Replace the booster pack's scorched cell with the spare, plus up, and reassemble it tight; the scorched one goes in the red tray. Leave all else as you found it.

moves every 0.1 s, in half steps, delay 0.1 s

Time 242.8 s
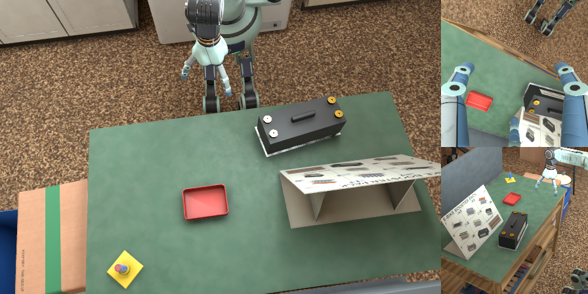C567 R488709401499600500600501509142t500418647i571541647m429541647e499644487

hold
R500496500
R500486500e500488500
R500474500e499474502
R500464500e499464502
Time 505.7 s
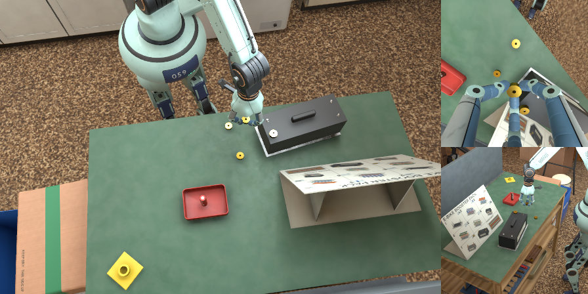C567 R517734377500600499587501549020t500482646i515509646m485509646e475612426

R623498536502398501500
R629500538501396498500
R626502539500396497500
R626502539500396497500
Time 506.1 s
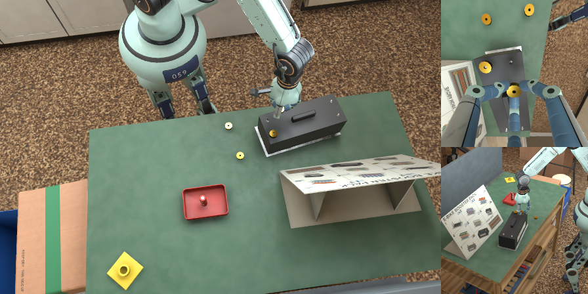C567 R544733385500600499525501597020t500482646i515509646m485509646e488618427

R624500537501398498500
R625500536501398498500t500511495i487493493m512492493
R614502535500408497500
R597502530500420497500
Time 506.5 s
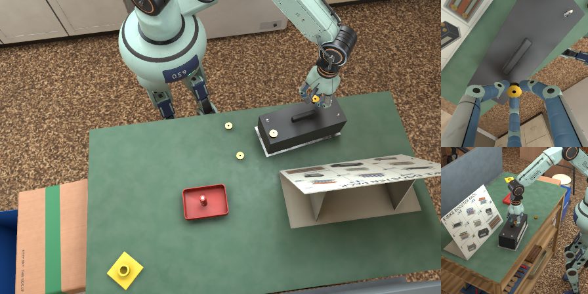C567 R572733393499600500450500587020t500482646i515509646m484508646e503628429

R570502520500442497500
R542502511500466497500
R518500506501484498500
hold
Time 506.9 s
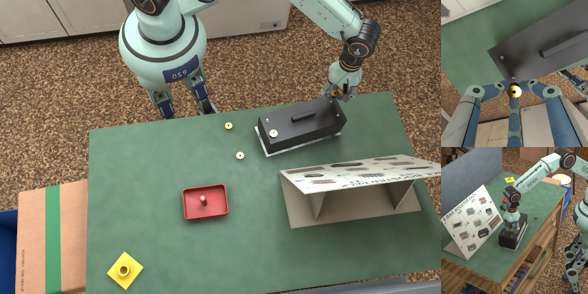C567 R585733397500600500421500561020t500482646i515509646m484508646e513638431

R500500500
hold
hold
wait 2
R500514497
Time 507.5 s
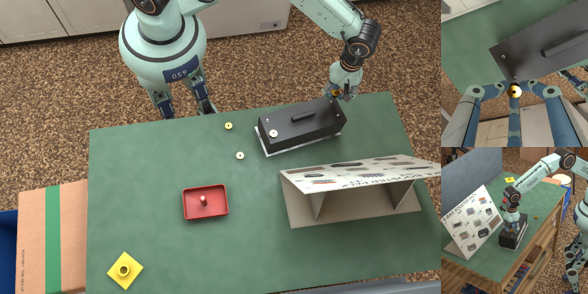C567 R585733397500600500421500561020t500482646i515509646m484508646e513638431

R500526497
R500530500i488492494
R500526500
R498522499
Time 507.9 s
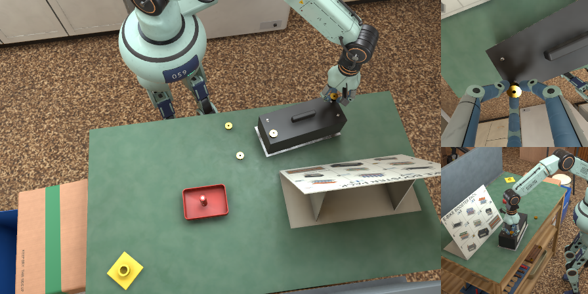C567 R585739396500600500421500561020t500482646i515509646m484508646e514640430

R498518499
hold
hold
hold
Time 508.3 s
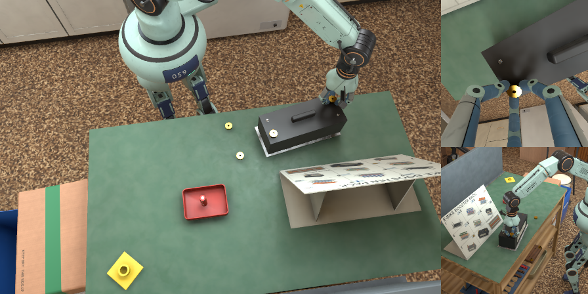C567 R585742396500600500421500561020t500482646i516509646m484508646e515641430

R500502500
R500504500
R500504500
R500504500
hold
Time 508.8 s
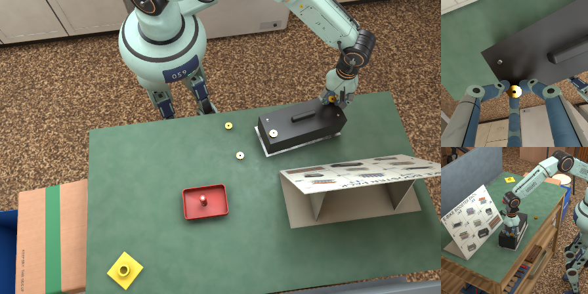C567 R585742396500600500421500561020t500482646i516509646m484508646e515641430

R500502500500508500500
R500502500500550500500
R500502500500594500500
R500502500500612500500
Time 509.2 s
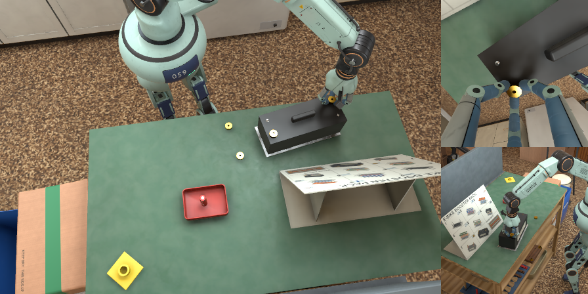C567 R585743396500600500440500580020t500482646i516509646m485509646e515641430

R500502500500618500500
R499502502502618501500
R499500502502616501500
R499502502502618501500
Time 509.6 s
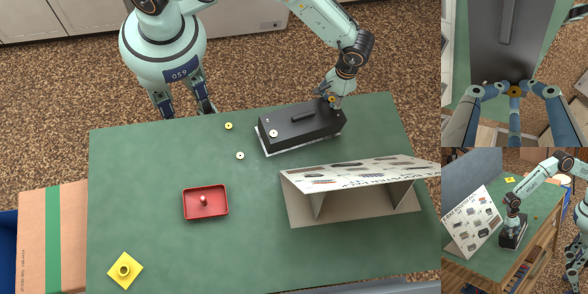C567 R585743397500600500513500599020t500482646i516508646m485509646e515641430

R499502502500616500500
R500500503500618500500
R500500503502618501500
R500502503502618501500
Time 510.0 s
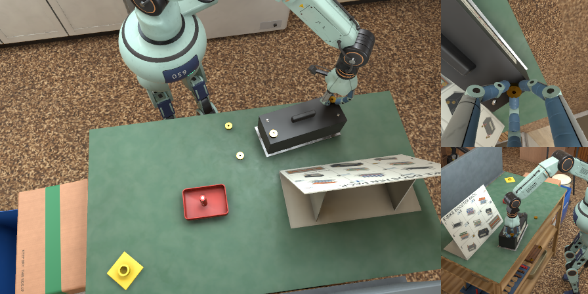C567 R585743397500600499591500542020t500482646i515509646m484508646e515641430

R500500503502618501500
R500500503502618501500
R500502503500618500500
R500500503500618500500
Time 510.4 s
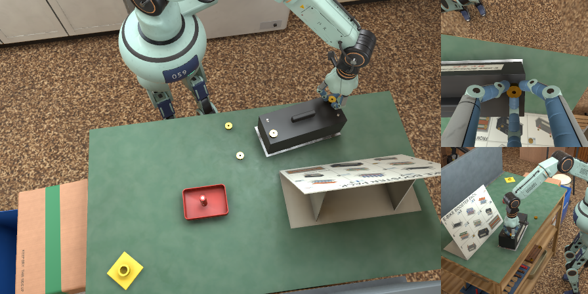C567 R585743397499600500589500455020t500482646i515509646m484509646e515642430

R500500503502618501500
R502500501502616501500
R502500501500616500500
R502500501500618500500
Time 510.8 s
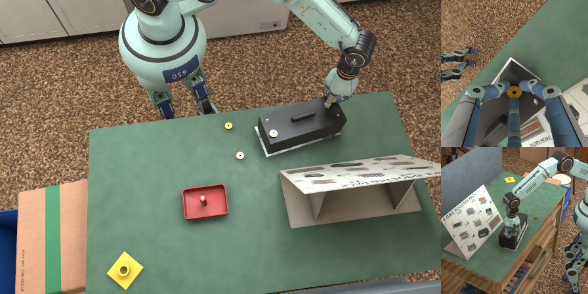C567 R585743397499600500521501402020t500483646i515509646m484509646e515642430

R502500501500618500500
R502500501500618500500
R502500501500616500500
R502500501500616500500
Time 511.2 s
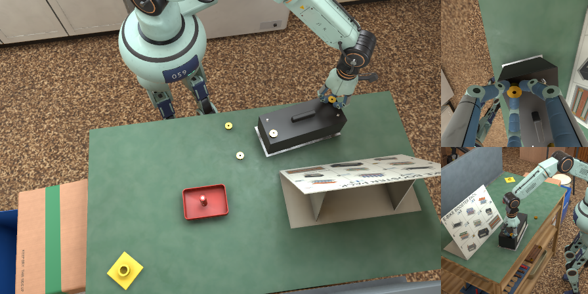C567 R585743396500600500445500416020t500483646i515509646m484509646e515642430

R502500501500616500500t500508496i490494495m510493495
R500500500501618498500t500503499i497498499m503498499
R500500500501602498500t500499500i501500500m499500500
R500500500500520500500t500497500i502501500m497501500
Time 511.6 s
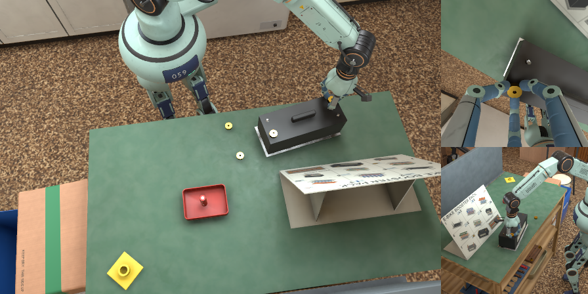C567 R585743396500600500401500490020t500483646i516509647m484510646e515641430

R503500500500430500500t500495500i503502500m496502500
R503502500500390500500
R500500500500382500500
R499498502500382500500i502501500
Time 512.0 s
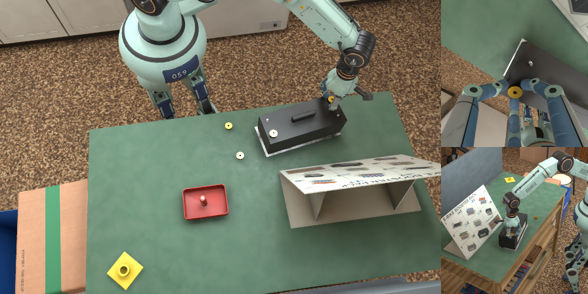C567 R585743396500600500407500463028t500478646i519511647m481511646e515642430

R498498503498382499500
R499498502498382499500
R500498500500382500500t500499500
R500500500500384500500
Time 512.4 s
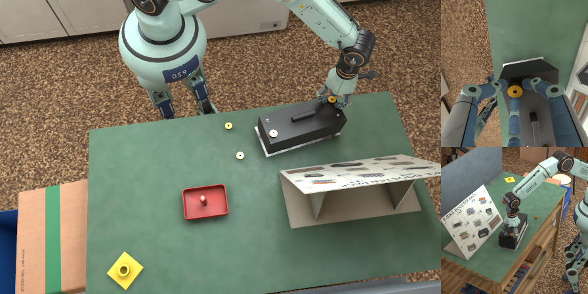C567 R585742397500600500472500404031t500477646i520512647m480512647e515641430

R500502500500382500500
R500500500500382500500
R500500500500382500500
R500500500500384500500
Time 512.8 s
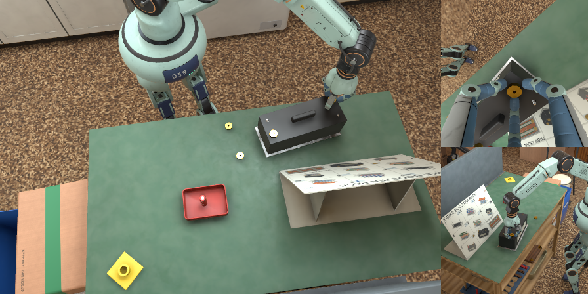C567 R585742397500600500566500425031t500476646i521512647m480512647e515642430

R500500500500382500500
R500500500500384500500
R500500500500384500500
R500500500498382499500
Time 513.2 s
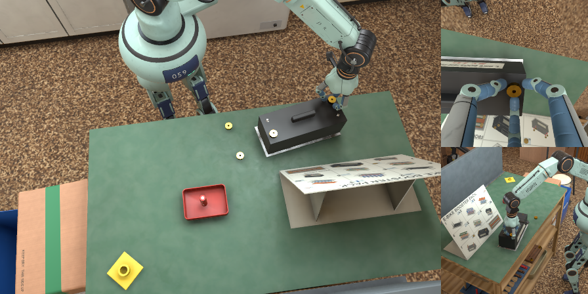C567 R585742397500600500600500493031t500476646i521512647m480512647e515642430

R500500500498384499500
R500500500500382500500
R500500500500384500500
R500500500498384499500
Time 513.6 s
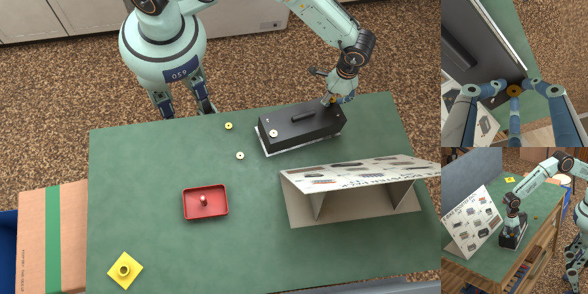C567 R585742397500600500567500574031t500476646i521512647m480512647e515641430

R500500500498384499500
R500500500500382500500
R500500500500382500500t500505500i495497500m504497500
R500500500498384499500
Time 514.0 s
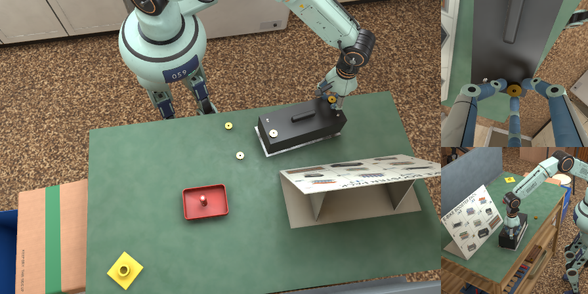C567 R585742397500600500484500599031t500476646i521512647m480512647e515641430

R500500500498390499500t500505500i495497500m504497500
R500500500500432500500t500505500m505498500
R500500500500478500500t500500499i499499499m505498500
Rt500502499i497498498m502499499
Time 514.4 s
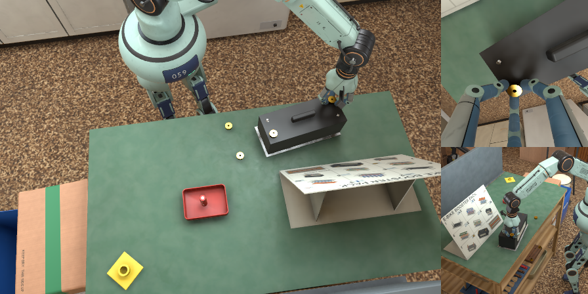C567 R585742396500600500421500562022t500481647i517510648m484509647e515641430

Rt500505497i491495496m507496496
R500500500500508500500t500509496i488493494m509495494
R500500500500550500500m509495495
R502498501500594500500
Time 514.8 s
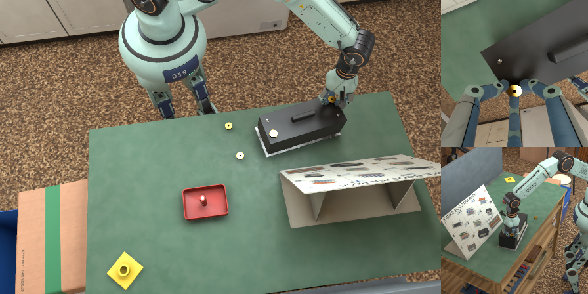C567 R585743397500600500422500563021t500481646i516509647m485508646e515641430

R502498501500614500500t500509497i488494495m510494495
R502498501500618500500t500510496i486494493m511493494
R500498500502616501500t500511496i484493493m512492494
R500500500502616501500t500511495i484493492m512492493
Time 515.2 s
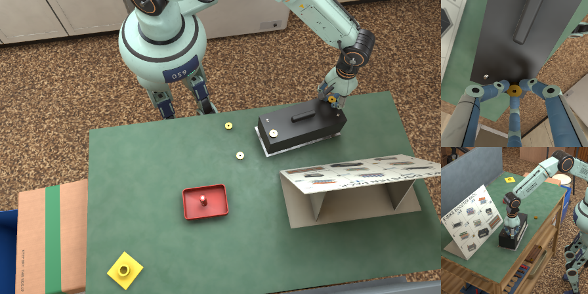C567 R585743397500600499491501600020t500481646i517508647m485509646e515641430

R500500500500618500500
R500500503500616500500
R500498503500616500500
R502498501502618501500
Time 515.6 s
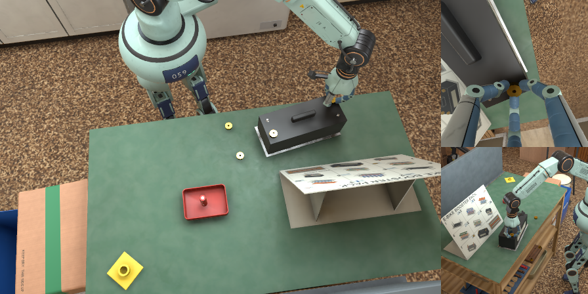C567 R585743397500600499572501570020t500482646i516508647m485508646e515641430

R500500500502618501500
R500500500500618500500i486494493m513492493
R500500500500618500500
R500498503500616500500
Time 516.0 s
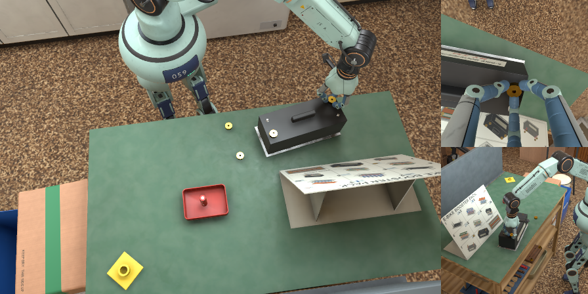C567 R585743397499600500597501476020t500482646i515509647m484508646e515642430

R500500503500618500500
R500500500500618500500
R500500500501618498500
R500500500501618498500
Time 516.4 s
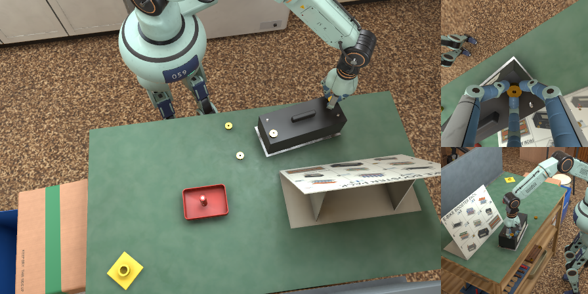C567 R585743396499600500542500409020t500482646i515509647m484508646e515642430

R500498503502618501500
R500500503502616501500
R500500503500618500500
R499498502500618500500
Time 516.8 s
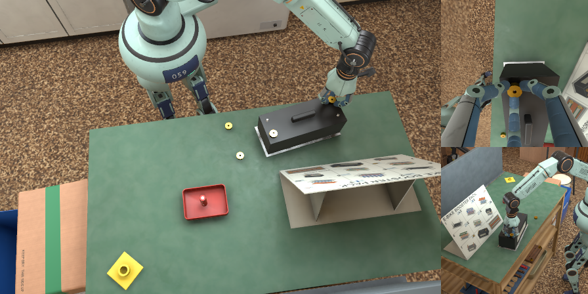C567 R585743397500600501466501406020t500482646i515510647m484509646e515642430

R500500500500618500500
R502500501500620500500t500507497i489494495m511493494
R500500503500618500500t500503499i496498498m504498498
R500500503500602500500t500499500i501501500m499500500
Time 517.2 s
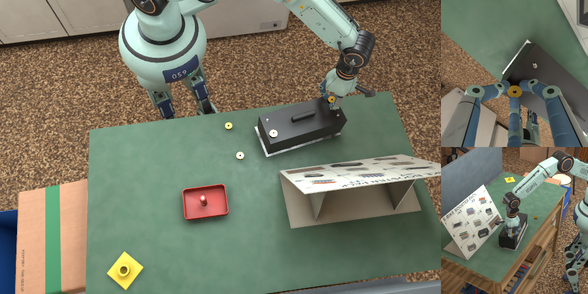C567 R585743396500600500405500468020t500482646i516509647m485509646e515641430

R502500501500518500500t500497500i502502500m497501500
R500500500500428500500t500496500i503503500m495502500
R500500500500390500500
R500500500500382500500
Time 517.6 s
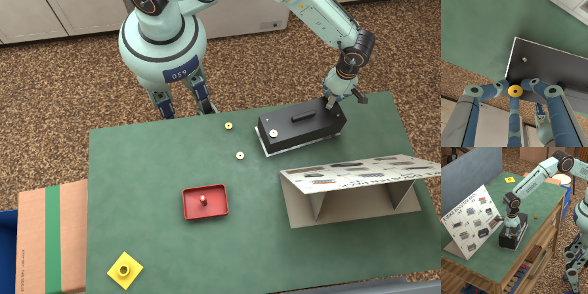C567 R585743397500600500404500472027t500479646i519512647m482510646e515641430

R500500500500384500500t500499500
R500500500500384500500t500499500
R500500500500384500500i501500499
R500500500500384500500t500499500
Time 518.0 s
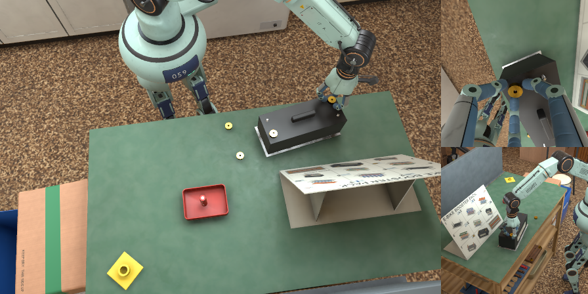C567 R585743397500600500461500408031t500477646i520513647m480512646e515642430

R500500500500382500500
R500500500500384500500
R500500500500382500500
R500500500500382500500
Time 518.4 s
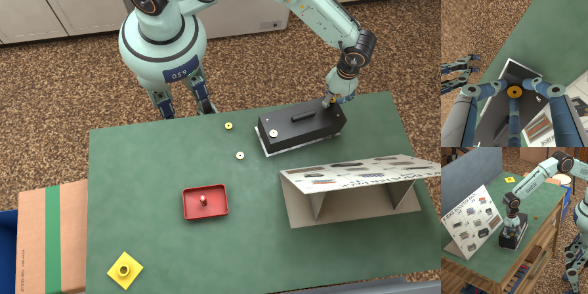C567 R585743397499600500538500407032t500476646i521512646m480512646e515642430

R500500500500382500500
R500500500500382500500
R500500500500382500500
R500500500500384500500
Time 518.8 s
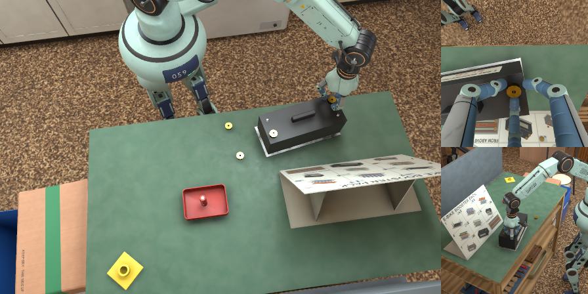C567 R585743397499600500598501483032t500476646i521512646m480512646e515642430

R500500500500382500500
R500500500500382500500
R500500500500384500500
R500500500500384500500
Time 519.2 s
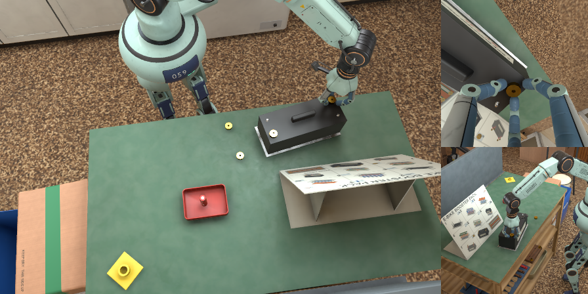C567 R585743397499600500575501566032t500476646i521512646m480512646e515642430

R500500500498382499500
R500500500500382497500
R500500500500382500500
R498500499500384500500t500504500i496498500m504498500
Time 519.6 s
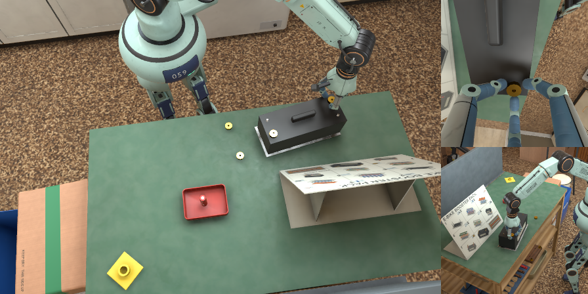C567 R585743397500600500506500600032t500476646i521512646m480512646e515641430

R500500500500384500500
R500500500498392499500t500504500i496498500m504498500
R500500500498434499500t500504500i496497500m504498500
R500500500500478500500t500499500i496497500m504498500
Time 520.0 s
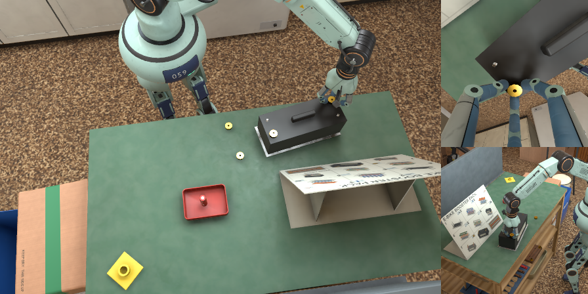C567 R585743397500600500427500569025t500480646i518511646m483510646e515641430

Rt500499500i500499500m504497500
Rt500504498i496497497m504497497
Rt500509497i491494495m509495495
Rt500511496i488493494m511494493
Rt500508497i490495495m509495495
